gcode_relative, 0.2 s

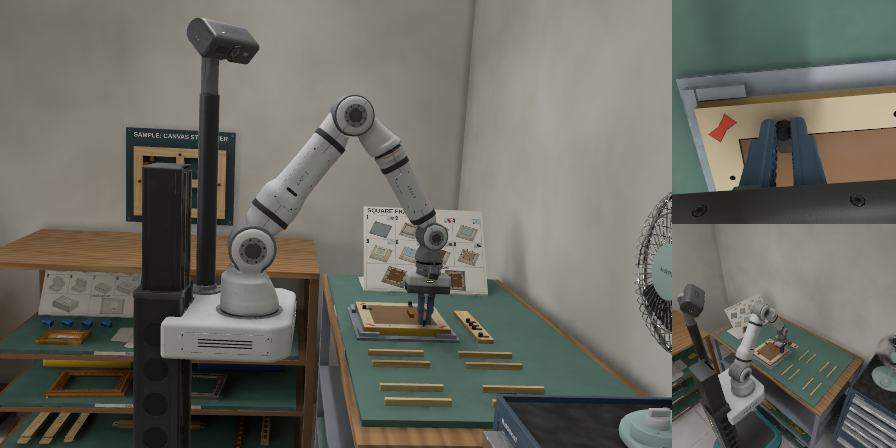R 513 76 67, -1 0 -100, -100 -5 1, 10. Base. Camera 217 -1526 567, 3 99 -16, 100 -2 5

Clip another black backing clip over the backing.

G91 G1 X0.1 Y-0.3 Z-5.9 A0.0 B0.0 C0.0 S0.2
